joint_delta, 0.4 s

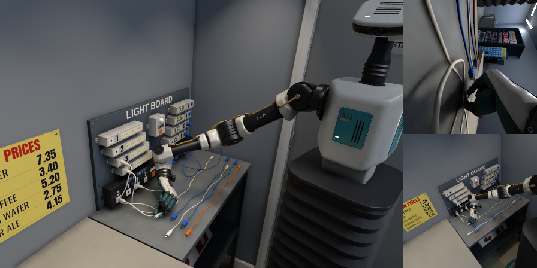R joints 11 50 49 113 -80 -165, 400 -494 12, 75 17 -64, -19 98 3, 3, tips 12 33 125, 16 59 126, 6 43 74, -10 40 66, -21 39 60. Torso joints 457. Base. Camera 900 193 701, -66 -65 -38, -71 70 6

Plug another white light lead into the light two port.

R505496493494497500497t505526492i505474491m500500497r500500497l500500498 B500500500
